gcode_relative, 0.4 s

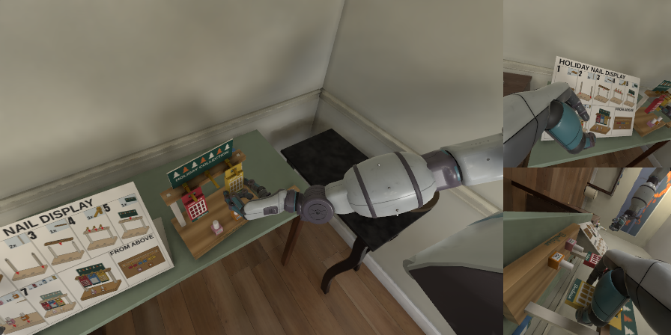R 536 -143 923, 94 29 -18, -29 96 0, 35, tips 22 18 153, 22 93 155, 9 54 83. L 343 427 963, 10 -76 -64, -99 -13 0, 15, tips 22 -33 153, 23 -84 155, 9 -54 93. Base. Camera 140 -30 1510, 60 -25 -76, -38 -92 0

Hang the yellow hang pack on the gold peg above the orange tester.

T1 G91 G1 X0.0 Y0.0 Z0.0 A0.0 B0.0 C0.0 S44.9
T1 M100 (thumb) -0.8 -10.6 0.1
T1 M100 (index) -0.1 13.3 0.5
T1 M100 (middle) 0.0 0.0 2.9
T2 G91 G1 X0.0 Y0.0 Z0.0 A0.0 B0.0 C0.0 S15.1
